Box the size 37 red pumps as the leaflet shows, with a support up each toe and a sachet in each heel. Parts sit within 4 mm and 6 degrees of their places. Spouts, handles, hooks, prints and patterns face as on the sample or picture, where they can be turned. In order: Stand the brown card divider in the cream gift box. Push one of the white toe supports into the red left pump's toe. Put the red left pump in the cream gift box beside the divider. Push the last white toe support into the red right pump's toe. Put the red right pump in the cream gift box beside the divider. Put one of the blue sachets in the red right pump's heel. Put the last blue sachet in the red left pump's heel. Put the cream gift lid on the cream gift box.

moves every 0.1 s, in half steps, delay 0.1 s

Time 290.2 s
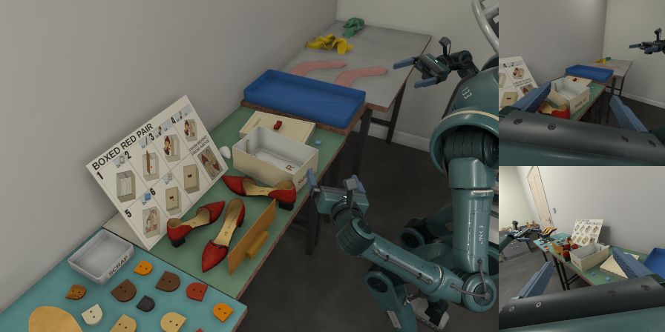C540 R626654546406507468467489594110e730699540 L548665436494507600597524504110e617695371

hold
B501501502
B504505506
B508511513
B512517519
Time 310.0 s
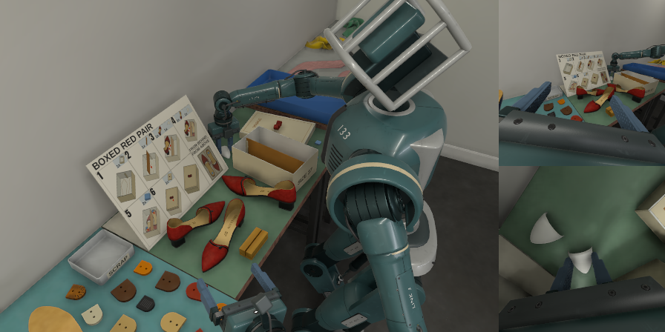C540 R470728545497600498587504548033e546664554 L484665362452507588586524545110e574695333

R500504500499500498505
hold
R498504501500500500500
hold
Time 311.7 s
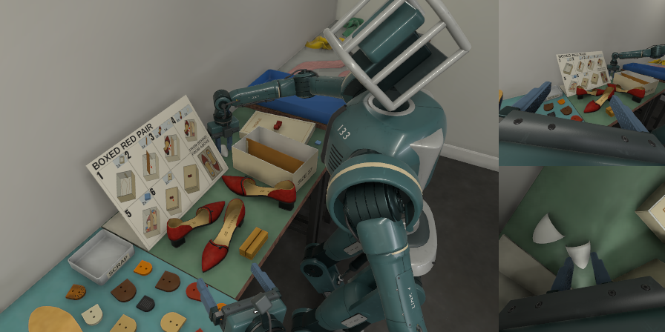C540 R470728545496600498587504548033e545664555 L484665363452507588586524545110e574695333

R500504500500500500518
R501500502499500498500
R498492504494502494500
R494488506489502490500
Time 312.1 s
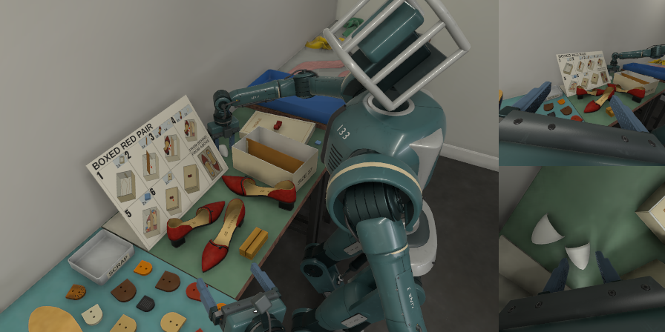C540 R470728546498600496588503548051e545663554 L484665363452507588586524545110e574695333

R492486510484504486500
R491484513480504484500
R493486511484502486500
R494488506489502490500
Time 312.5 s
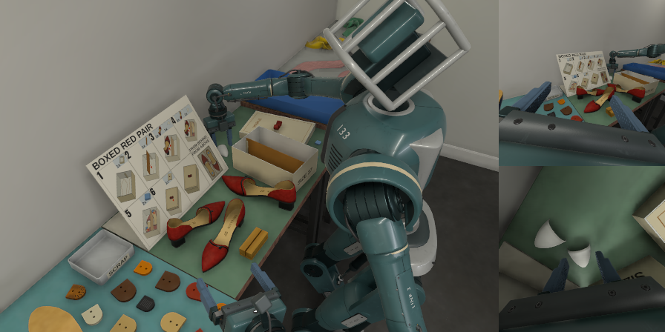C540 R468725548508598484589500546051e538662550 L484665363452507588586524545110e574695333

R497494502494502494500
hold
hold
hold
R501512502
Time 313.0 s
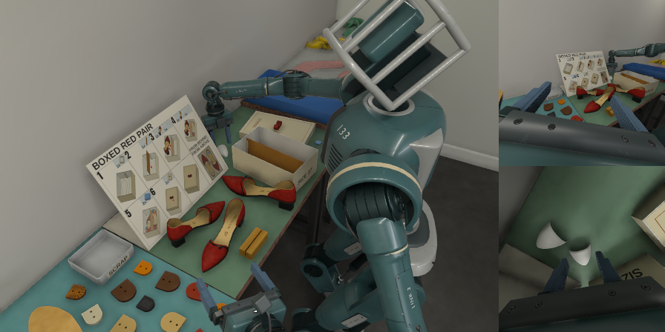C540 R467724548510598481589499545051e536661548 L484665363452507588586524545110e574695333

R498524501
R498528501501500502500
R498524501
R501514502
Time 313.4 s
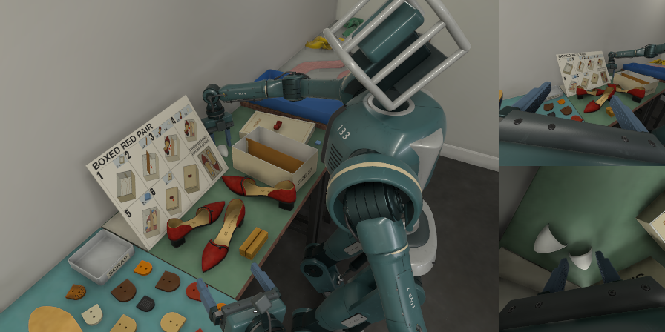C540 R467728548510598481589500545051e535663547 L484665363452507588586524545110e574695333

R500506500
hold
hold
R500500500498500501486
hold
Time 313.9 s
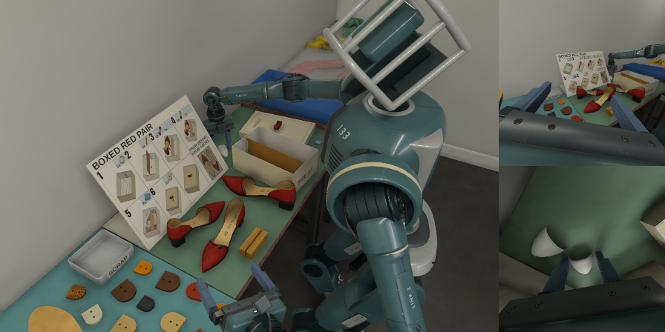C540 R467730549510598481589500545051e535663547 L484665363452507588586524545110e574695333

hold
hold
R500504500502500499497
hold
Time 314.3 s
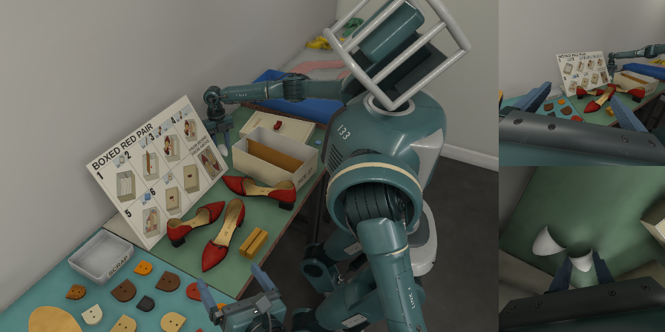C540 R467729548509598481589501545037e535663547 L484665363452507588586524545110e574695333

hold
R500490500
R500476500
R498470501
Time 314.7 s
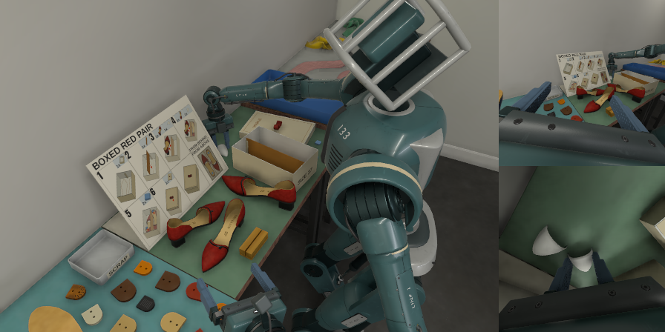C540 R467728548509598481589500545036e535663547 L484665363452507588586524545110e574695333

R500472500
R500484500
R500496500498500501500
hold
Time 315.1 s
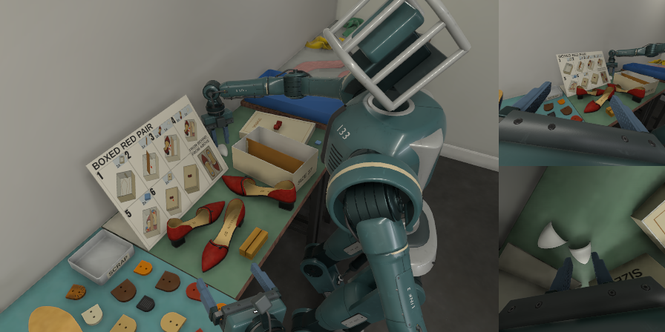C540 R467723549509598481589500545036e536661549 L484665363452507588586524545110e574695333

hold
R498504504510500505515
R495510508521498510500
R496514509524498511500
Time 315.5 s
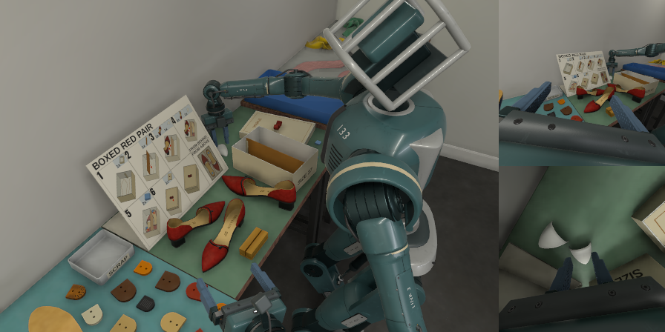C540 R467724549506599486589501545042e538661550 L484665363452507588586524545110e574695333

R496518509522498512500
R497526507514498508500
R499534503
R500528500
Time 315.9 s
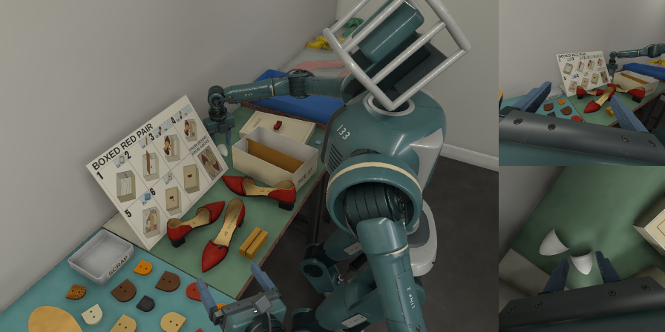C540 R466728551500600499588500547051e541662552 L484665363452507588586524545110e574695333

R500516500
hold
R500506500
R500506500500500500500
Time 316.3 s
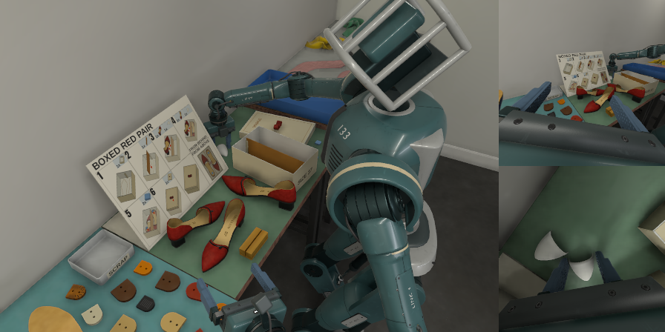C540 R466731551501600499589500546051e540664551 L484665363452507588586524545110e574695333

hold
R500506500500500500497
hold
hold
R500506500500500500497
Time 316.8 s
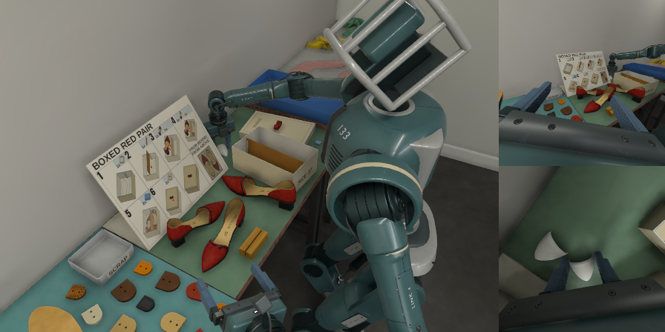C540 R466731551500600500589500546048e540664551 L484665363452507588586524545110e574695333

hold
R500506500500500500497
hold
R500506500500500500497
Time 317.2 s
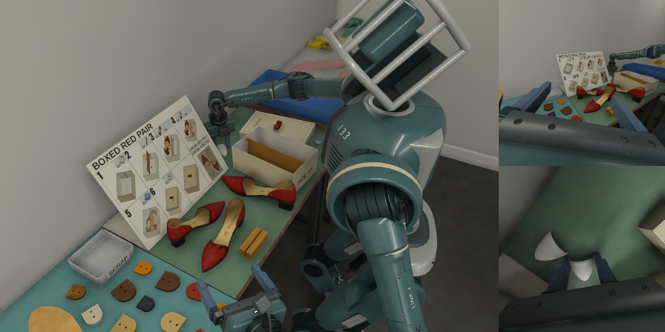C540 R466731551500600500589500546043e540664551 L484665363452507588586524545110e574695333

hold
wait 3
R500496500
R500486500
R500478500
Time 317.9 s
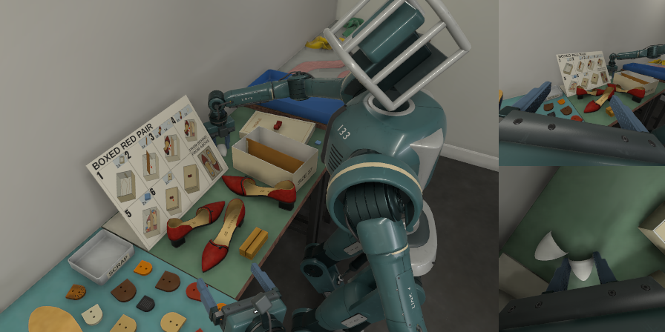C540 R466731551500600500589500546042e540664551 L484665363452507588586524545110e574695333

R500478500
R500486500
hold
hold
